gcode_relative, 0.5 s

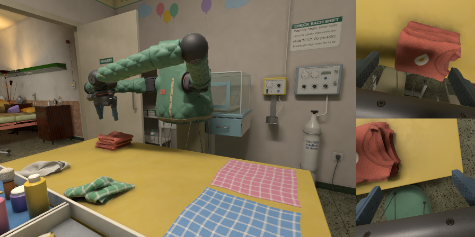R 566 -160 997, 21 4 -98, 18 -98 0, 110. L 674 49 1004, -20 -5 -98, 19 -98 1, 110. Base. Camera 1159 957 1143, -75 -64 -16, -65 76 -2

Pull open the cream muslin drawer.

T1 G91 G1 X4.5 Y1.1 Z8.0 A-0.9 B3.8 C0.0 S96.9
T2 G91 G1 X-24.5 Y95.7 Z4.0 A0.9 B-4.0 C4.4 S99.8
